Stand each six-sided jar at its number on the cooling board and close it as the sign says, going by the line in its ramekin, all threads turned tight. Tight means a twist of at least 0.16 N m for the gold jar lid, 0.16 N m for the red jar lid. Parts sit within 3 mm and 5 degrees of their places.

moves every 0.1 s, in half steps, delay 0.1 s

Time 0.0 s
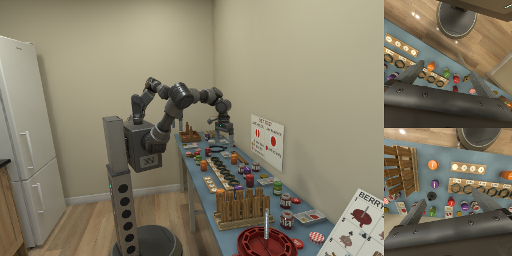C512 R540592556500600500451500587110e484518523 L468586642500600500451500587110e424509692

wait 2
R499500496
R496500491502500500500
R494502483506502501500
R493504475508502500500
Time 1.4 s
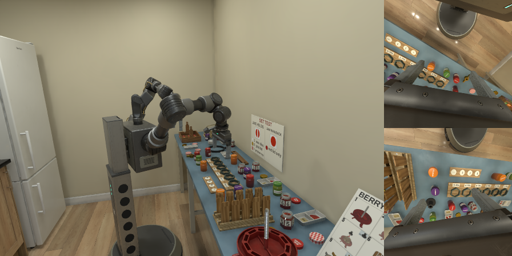C512 R533599541498597522452479585110e476530502 L468587642500600500451500587110e424509692

R475546489525490503500
R475550499528488504500
R476552511528484504500
R477554525527480502500e510592459
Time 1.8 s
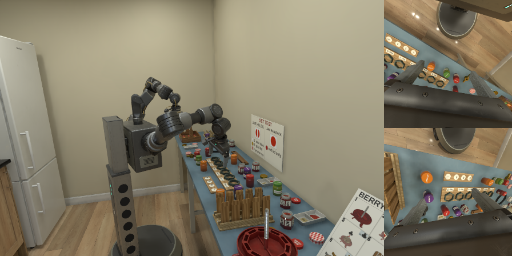C512 R528609539493591541447462576110e473545489 L468586642500600500451500587110e424509692

R479554537529474500500e519600465
R480550551529470500500e530598477
R483546563528468498500e539594490
R481540574528462496500e547590500
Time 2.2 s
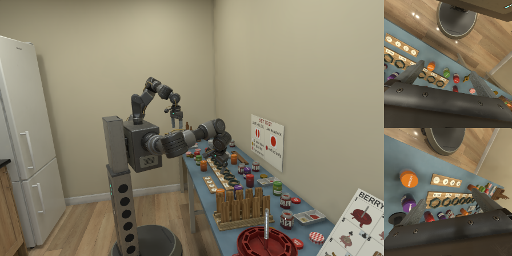C512 R523620548483581557434448554110e476566481 L468586642500600500451500587110e424509692

R481532582527458494500e556582512
R479526591527456490500e562576523
R479518594524452487500e571566536
R479512594522446481500e578550547
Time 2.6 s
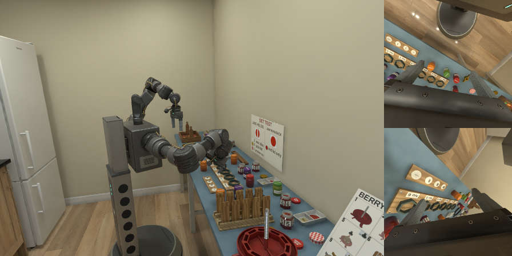C512 R519627566469570564419445520110e488584483 L469586642500600500451500587110e424509692

R478510595521442475500e580538556
R479504594520438467500e580516567
R479502591518436461500e577502573
R479502584517432457500e575486580
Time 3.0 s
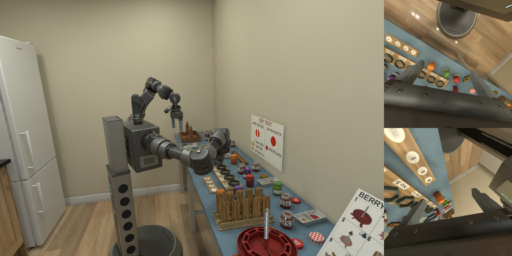C512 R515629586455569557411464474110e505592495 L469587642500600500451500587110e424509692

R482502576517432457500e566474580
R484500569515430454500e561460585
R486498558513432454500e549448584
R490496549509434455500e540436579
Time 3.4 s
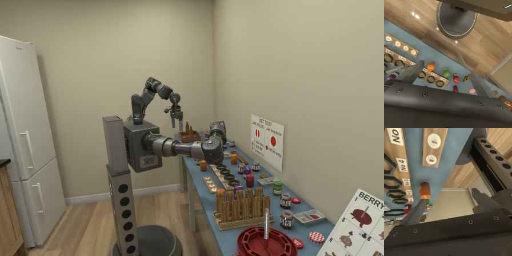C512 R511629602454579541430496429110e520587513 L469587642500600500451500587110e424509692

R492494541505436456500e531430577
R497494531503438458500e521430569
R501492522500442461500e510424565
R506490517496448464500e503422561
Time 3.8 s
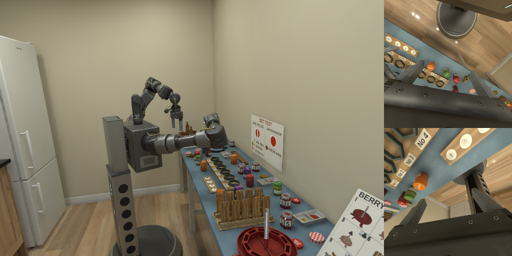C512 R510628610465590525472515405110e527573529 L468586642500600500451500587110e424509692

R510490510495452466500e496428556
R511490506493456469500e492434549
R513488503492460473500e488438541
R514488499493466475500e483442536
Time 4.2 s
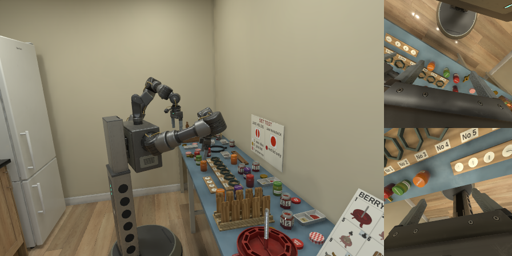C512 R512626612482598511510513401110e527557541 L468586642500600500451500587110e424509692

R514488497491472479500e482450530
R512488497492476481500e483456526
R512490497493480485500e486464521
R510492498496484489500e489474515
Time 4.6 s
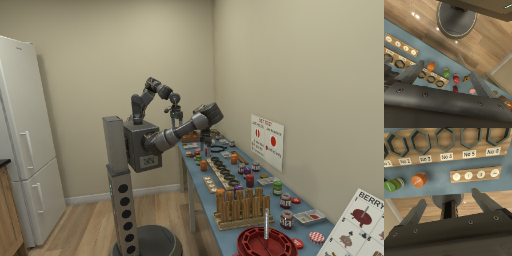C512 R515624611496600503532504405110e523546548 L468586642500600500451500587110e424509692

R507494496496490493500e492482510
R503496497
R500498500500498498500
hold
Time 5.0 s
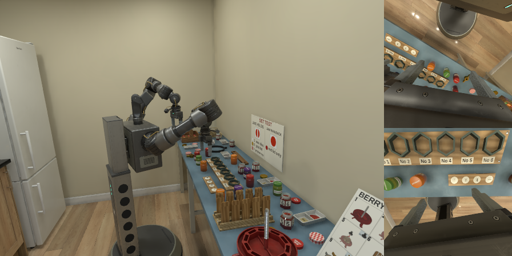C512 R517623611500600500538500407110e521542550 L468587642500600500451500587110e424509692

R500500500500500500500
R500500500
hold
R500494500 L500494500
R500484500e500484500 L498482500e498484500
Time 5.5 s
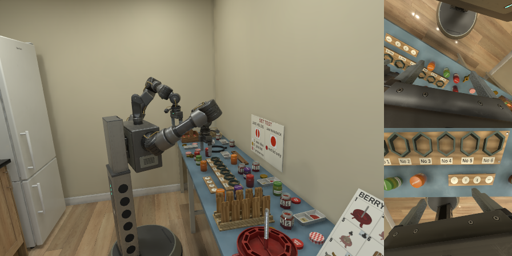C512 R517623611500600500538500407110e521542550 L468586642500600500451500587110e424509692

R498472500e500470502 L498472500e500470502
R498462500e500460502 L498462500e502460502
R498454500e500456500 L500456500e500458498
R500446500e496452499 L500446500e493454497
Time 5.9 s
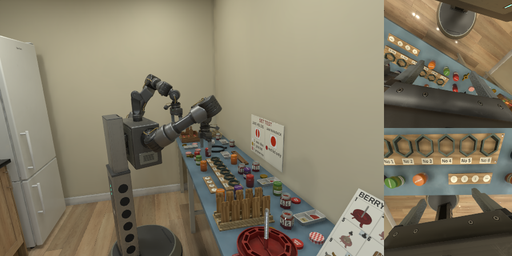C512 R516616611500600500538500407110e521536550 L468579642500600500451500587110e424503692

R500450500e498454500 L500452500e495456497
R500454500e500456500 L500454500e498456498
R500458500e500458500 L500458500e500458500
R500458500e500458500 L500458500e500458500
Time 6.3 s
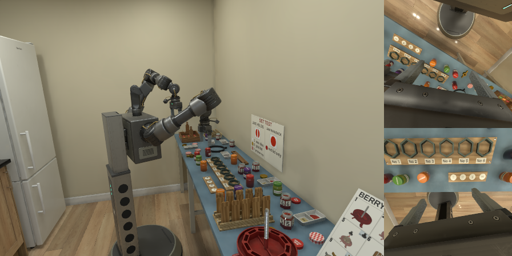C512 R516605611500600500538500407110e521526550 L468569642500600500451500587110e423493691

R500460500e500460502 L500460500e502460502
R500458500e500458502 L500458500e500458500
R500460500e500460502 L500460500e502460502
R500458500e500458500 L500458500e500458500
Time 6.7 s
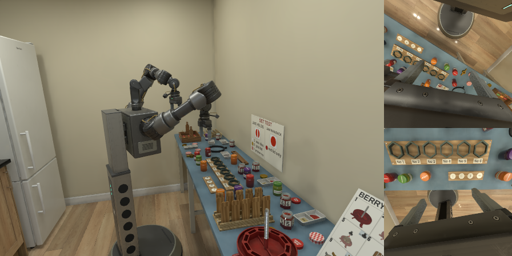C512 R516596611500600500538500407110e521518550 L468560642500600500451500587110e423485692

R500458500e500458500 L500458500e500458500
R500456500e500456500 L500456500e498456500
R500456500e500458502 L498458500e500458500
R500458500e500458502 L498458500e500458500
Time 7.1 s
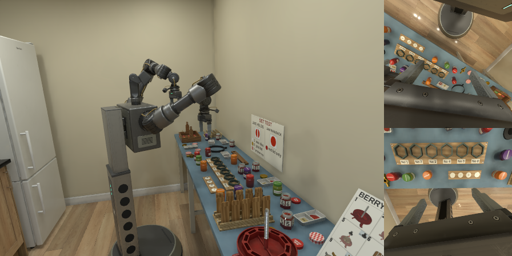C512 R517587611500600500538500407110e521508550 L469551642500600500451500587110e423475691

R498458500e500458502 L500458500e500458500
R498458500e500458502 L500458500e500458500
R500458500e500458500 L500458500e500458500
R500460500e500458500 L500460500e502460502
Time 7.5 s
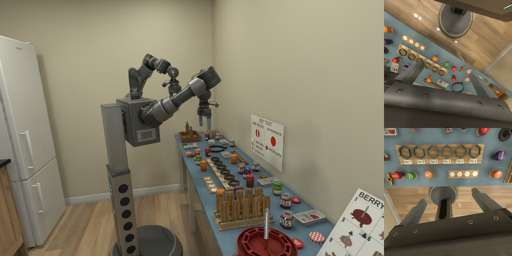C512 R516578611500600500538500407110e521499550 L468542642500600500451500587110e423466691

R500460500e500460502 L500460500e502460502
R500468500e502464502 L498468500e505462503
R500478500e505472503 L498478500e507470503
L500488500
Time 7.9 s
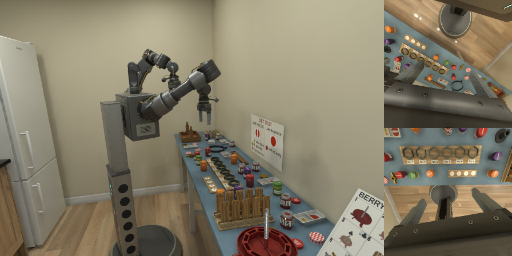C512 R517571611500600500538500407110e521491550 L468534642500600500451500587110e423458692

R500498500
hold
hold
hold
B502500498
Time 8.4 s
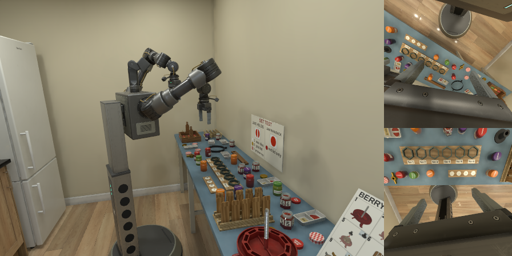C512 R517570611500600500538500407110e521489550 L469534642500600500451500587110e424456692

B509500489
B522500475
L506502501 B536499458
R510504500 B547498444
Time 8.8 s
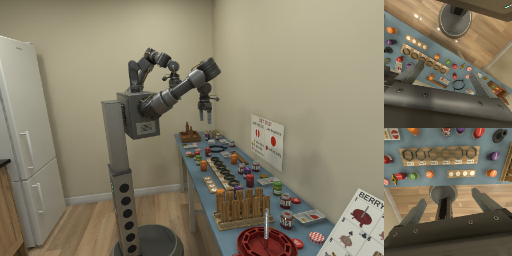C512 R518569609501600500535500406110e523489548 L471533641501600500454500589110e430456693

B555497435
B561496430
B562496429
L497498497 B560496431
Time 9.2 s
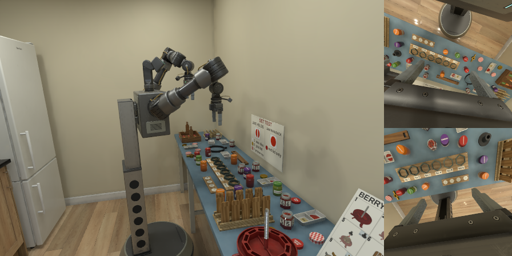C512 R538570595500600500517500401110e529489535 L497534636500600500471500596110e465456694

L495498497 B555497437
B546497448
B535498460
B522499475
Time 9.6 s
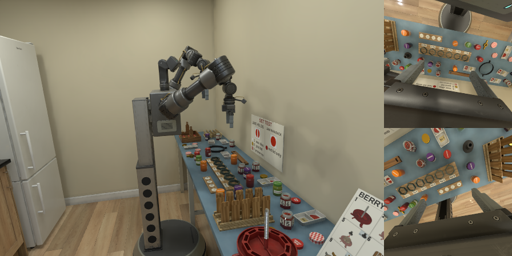C512 R553570578500600500498500400110e533489520 L522534625500600500490500599110e500456689

R492496502 B509499490
R491494506 L489496506 B501499489
B498499475
R496498501 L494498501 B499499455
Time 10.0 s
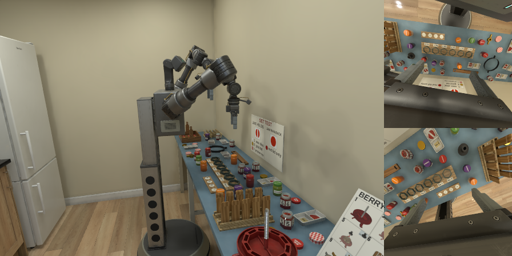C512 R555570572500600500492500400110e530489515 L526534621500600500496500600110e510456685

R500502492 B500499441
L504502489 B501499433
B500499432
B500499434
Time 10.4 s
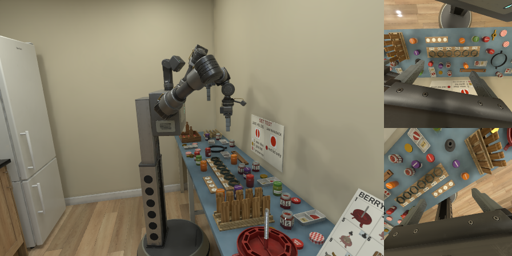C512 R545570556500600500477500403110e514489504 L524534609500600500511500599110e517456676

B500499441
B500499452
B499499466
B499499484
